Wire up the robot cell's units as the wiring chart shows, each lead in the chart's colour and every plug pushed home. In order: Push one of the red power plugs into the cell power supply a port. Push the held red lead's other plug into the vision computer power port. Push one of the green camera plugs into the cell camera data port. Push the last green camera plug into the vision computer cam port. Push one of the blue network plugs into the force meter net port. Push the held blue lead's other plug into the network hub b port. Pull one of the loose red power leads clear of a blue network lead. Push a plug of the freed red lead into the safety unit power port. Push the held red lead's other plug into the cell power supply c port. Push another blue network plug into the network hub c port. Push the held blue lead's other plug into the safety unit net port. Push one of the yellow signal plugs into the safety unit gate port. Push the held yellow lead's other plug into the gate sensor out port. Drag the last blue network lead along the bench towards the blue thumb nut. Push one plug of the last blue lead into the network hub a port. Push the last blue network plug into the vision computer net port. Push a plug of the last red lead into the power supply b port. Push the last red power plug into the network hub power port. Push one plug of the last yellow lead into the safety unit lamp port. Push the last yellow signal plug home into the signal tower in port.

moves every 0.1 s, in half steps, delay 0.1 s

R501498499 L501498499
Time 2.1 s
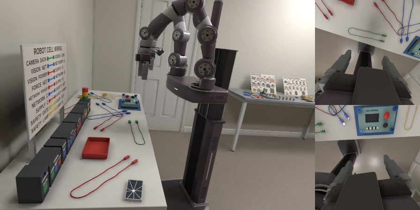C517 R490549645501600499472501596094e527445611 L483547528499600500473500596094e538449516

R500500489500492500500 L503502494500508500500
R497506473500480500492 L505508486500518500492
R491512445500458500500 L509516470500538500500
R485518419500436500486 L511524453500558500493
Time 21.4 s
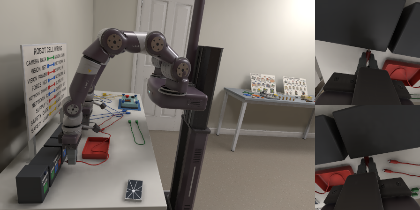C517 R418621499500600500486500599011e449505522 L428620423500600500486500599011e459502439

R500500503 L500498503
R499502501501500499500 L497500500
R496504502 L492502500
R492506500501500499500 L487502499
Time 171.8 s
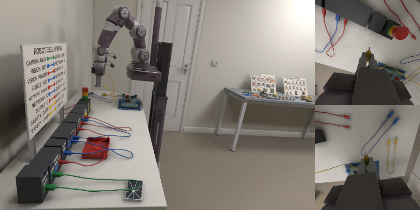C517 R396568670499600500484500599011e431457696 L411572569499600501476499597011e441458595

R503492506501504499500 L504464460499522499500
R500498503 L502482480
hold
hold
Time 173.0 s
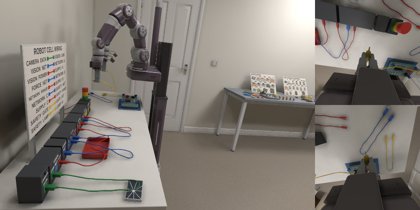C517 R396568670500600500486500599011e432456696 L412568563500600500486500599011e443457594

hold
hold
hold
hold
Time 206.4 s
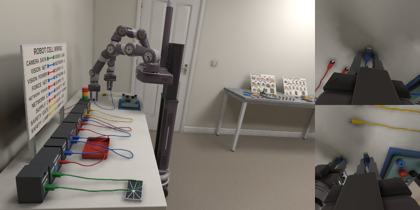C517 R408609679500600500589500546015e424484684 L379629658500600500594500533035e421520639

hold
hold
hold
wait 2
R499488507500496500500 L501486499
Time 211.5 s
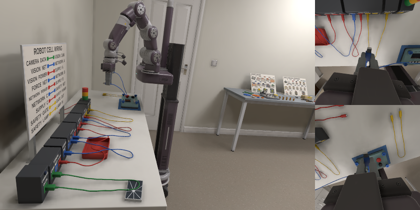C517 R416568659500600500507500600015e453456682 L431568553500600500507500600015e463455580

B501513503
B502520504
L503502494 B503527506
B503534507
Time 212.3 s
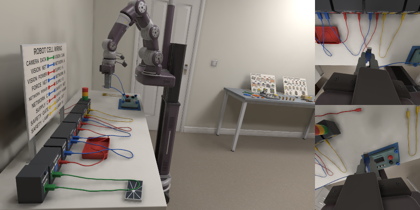C517 R418568631500600500504500600015e453456652 L436568526500600500503500600015e468455550

B506560513
B506564513
B506567514
B506568514
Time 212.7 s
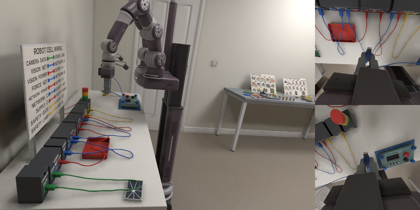C517 R420568601500600500500500600015e455456623 L443568496500600500499500600015e473455521

B506569514
B506570515
B506570515
B506569514
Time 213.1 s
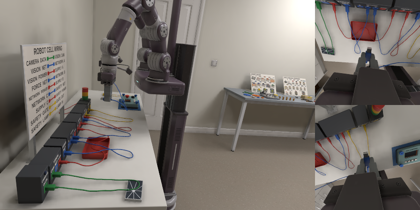C517 R425568567500600500495500600015e459456591 L452568463500600500495500600015e481455490

B506567514
B506564514
B506560513
B505557512
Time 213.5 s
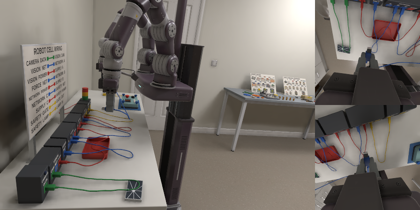C517 R430568535500600501491499600015e463456561 L462568432500600500490500600015e490455461

B505553510
B505547509
B504541509
B503535508
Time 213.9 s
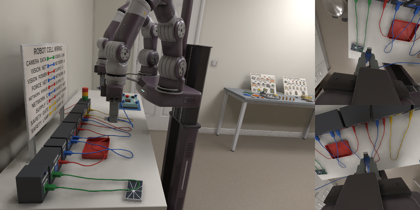C517 R435568510500600501488499599015e467456539 L470568409500600500487500599015e497455440

B503528506
B502521504
B501514503
B501507501
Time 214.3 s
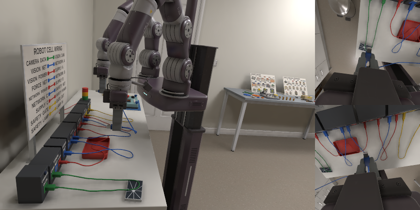C517 R438568498500600501486500599015e469456528 L475568397500600500486500599015e500455430

hold
hold
hold
hold
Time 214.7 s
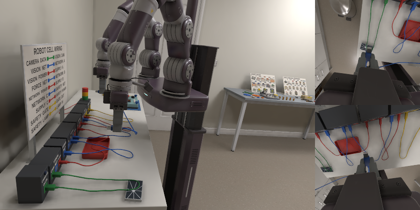C517 R438568498500600500486500599015e469456528 L475568397500600500486500599015e500455430

hold
hold
hold
hold
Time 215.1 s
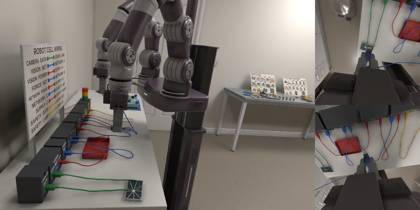C517 R438568497500600500486500599015e469456528 L475568396500600500486500599015e500455430

R500512492 L489510509
R495526476 L477526514
R488548454 L456548522
R484568434 L436566528
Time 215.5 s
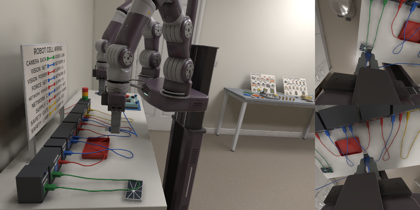C517 R437572493500600501486499599015e465460521 L471572398500600500486500599015e494459428

R483580427 L426576533
R481582423 L422580537
R482584421 L422580540
R484584423 L425580540
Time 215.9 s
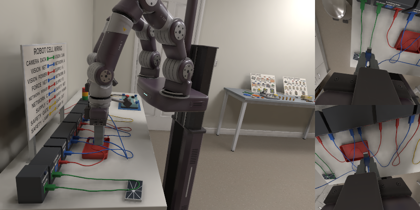C517 R433592475501600502486498599015e456476505 L453592406501600500486500599015e477472425

R485582424496500502500 L424580539
R483580427 L427580536
R482574443 L436574528
R481566458 L447566519
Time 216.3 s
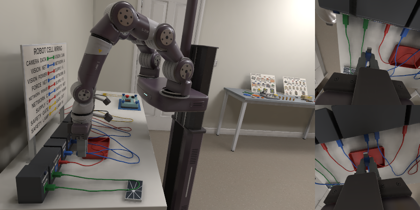C517 R429608461501600501486499599015e452496493 L439607413501600500486500599015e463489428

R481556477 L462554512
R483546492 L475544504499500501500
R487530499 L485532502
R490518502 L492520500
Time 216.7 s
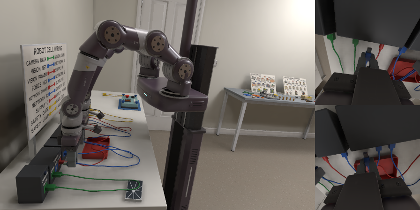C517 R425619456500600501486499599015e449506490 L431619414501600500486500599015e458500428

R496508502 L497508500
hold
hold
hold
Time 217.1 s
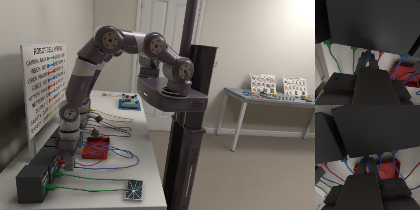C517 R425621456500600500486500599015e449508490 L430621414500600500486500599015e457501428

R497502503 L497498500
R494504503 L490500499
R493506502501498499500 L487502499
R490506502 L486500498
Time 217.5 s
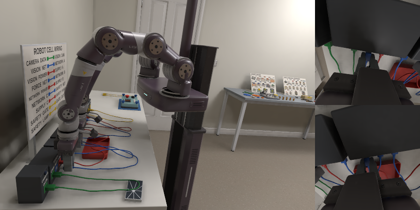C517 R423622456501600501486499599015e448509490 L428622413500600500486500599015e457502428

R487502499 L484498496
R489500500 L486498501
R490498502 L489498500
R490496502 L489498500500502503500
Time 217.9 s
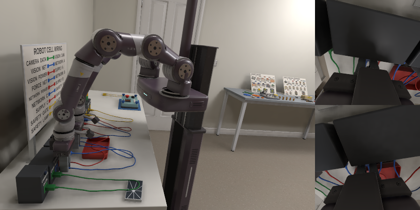C517 R421623456501600501485499599015e447511490 L425622413501600500486500599015e456504428

hold
L494498500499500501500
hold
hold
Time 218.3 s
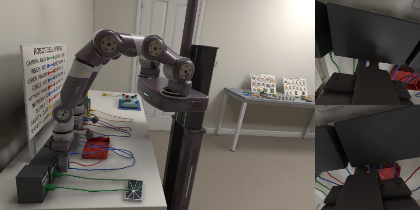C517 R421623455502600501485499599015e446512490 L425622413500600500486500599015e456504428

R489498500 L489498500
R484498499 L484498499
R482498499 L483498501
R477498498 L477498498
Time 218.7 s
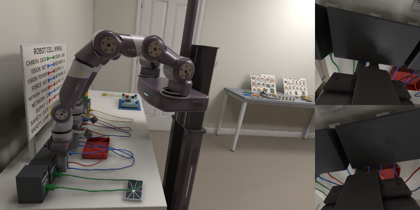C517 R420623455502600501485499599015e445513491 L424622412501600500486500599015e456505428

R474498498 L474498498
R479498500 L474498498
R484498499 L484498499
R492498500 L492498500
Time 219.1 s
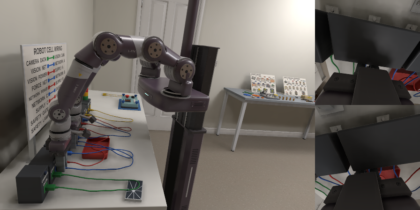C517 R419623455502600501485499599015e445514491 L423622412501600500486500599015e455506428

R497498500 L497498500
R503498503 L503498503
R503498503 L503498503
hold
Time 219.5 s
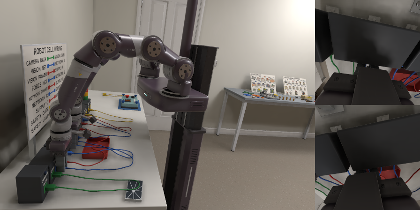C517 R419623455501600501485499599015e445512491 L423622412500600500486500599015e455505428

hold
R500496503 L500496503
R497498503500500500510 L499496501500500500510
hold
L499498501
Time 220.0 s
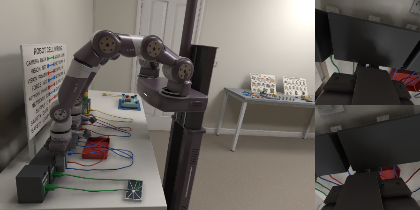C517 R418623455501600501485499599025e445512491 L423622412500600500486500599025e456505428

hold
R501496501 L500496503
R501486501 L500484503
R503474503 L503470503500502500500
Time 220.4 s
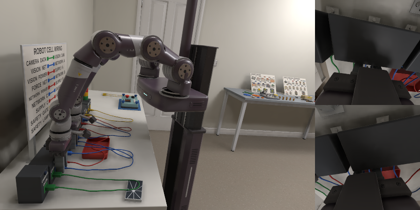C517 R418623455501600501485499599025e445511491 L422621412500600500486500599025e456504428

R506454508500506500500 L510450504500508500500
R512438514500514500503 L521434506500518500503
R524428524500532500500 L544428511500538500500
R537426539500550500500 L567430515500560500500
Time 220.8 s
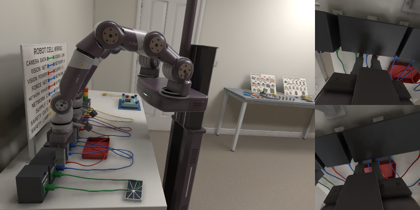C517 R420612457501600500493500600028e448499493 L426610413499600500497500600028e460491430

R550428552500568500500 L584432518501576499500
R558432558499578499505 L593434520500584497505
R559432563500582497500 L597436521500588497500
R558432564501584499500 L597438521500588497500
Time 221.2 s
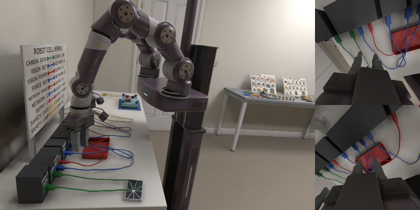C517 R432595469500600499550501587033e456480502 L446594417499600500558501581033e473474432

R556436560501580499500 L593440520500586497500
R552444556501572499503 L586446519501580499503
R540458542501554499500 L566460514501560499500
R527472527501536499500 L543474509500538497500
